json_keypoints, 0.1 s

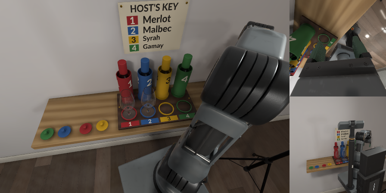R 280 -331 198, 0 1 -100, -82 -58 -1, 77. Base. Camera 11 139 592, 59 -23 -77, -36 -93 0
{"arm": {"points": [279.6, -332.1, 317.6, 319.2, -303.5, 197.8, 240.3, -359.1, 197.3]}, "base": [0.0, 0.0, 0.000]}

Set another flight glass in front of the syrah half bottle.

{"arm": {"points": [267.8, -382.1, 312.5, 310.9, -360.6, 192.4, 224.5, -403.9, 192.6]}}
